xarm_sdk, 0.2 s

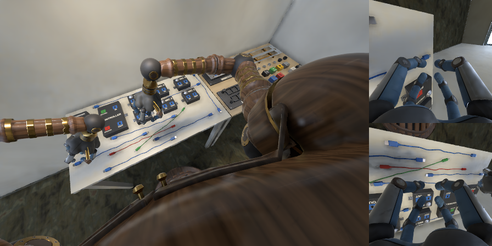R 500 -2 172, -4 35 -94, 63 73 24, 44, tips 0 -34 179, 30 0 179, 0 30 179, -30 0 179. L 494 408 90, 0 72 -69, -70 49 51, 36, tips 0 28 179, 28 0 179, 0 -28 179, -28 0 179. Base. Camera 94 -29 758, 42 -22 -88, -46 -89 0
right.set_servo_cartesian([499.8, -2.5, 172.0, 165.4, -14.3, 142.9])
right.set_gripper_position(193)
right.move_thumb(0.0, -34.1, 178.7)
right.move_index(30.0, 0.0, 179.1)
right.move_middle(0.0, 29.9, 179.1)
right.move_ring(-30.3, -0.4, 179.0)
left.set_servo_cartesian([494.0, 408.2, 90.1, 143.4, 30.3, -145.5])
left.set_gripper_position(156)
left.move_thumb(0.0, 27.8, 179.1)
left.move_index(27.7, 0.1, 178.9)
left.move_middle(0.0, -27.7, 178.9)
left.move_ring(-27.7, 0.1, 178.9)
base.move(0.0, 0.0, 0.0)

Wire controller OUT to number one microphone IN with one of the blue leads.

right.set_servo_cartesian([499.5, -2.5, 160.9, 165.3, -14.2, 142.9])
right.set_gripper_position(113)
right.move_thumb(0.0, -29.2, 176.7)
right.move_index(20.8, 0.0, 175.4)
right.move_middle(0.0, 20.7, 175.4)
right.move_ring(-21.4, -0.4, 175.3)
left.set_servo_cartesian([493.9, 408.4, 90.0, 143.4, 30.4, -145.5])
left.move_thumb(0.0, 27.9, 179.4)
left.move_index(27.7, 0.0, 179.2)
left.move_middle(0.0, -27.8, 179.2)
left.move_ring(-27.8, 0.0, 179.2)
base.move(0.2, -0.1, 0.0)
